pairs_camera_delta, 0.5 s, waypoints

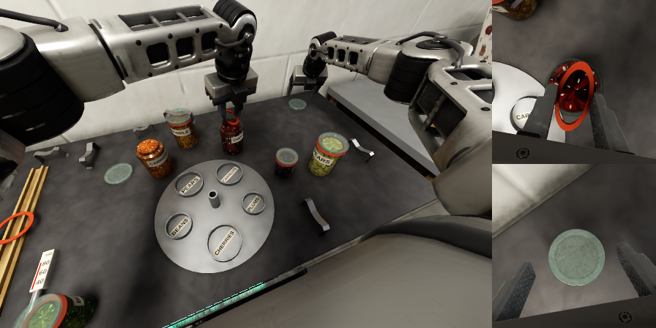R 224 -289 690, 1 24 97, 100 1 -1, 90. L -44 -135 467, -11 46 88, 85 -41 32, 36. Base. Head -20 52. Camera 422, 0 -62 -78

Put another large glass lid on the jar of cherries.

R: position x=-1 y=+22 z=+29 rotation rx=-0.4 ry=+0.0 rz=+0.0 | L: position x=+1 y=+7 z=+14 rotation rx=-0.4 ry=+0.1 rz=-0.6 grip=-4 | base forward=+0 left=+0 turn_left=+0.0
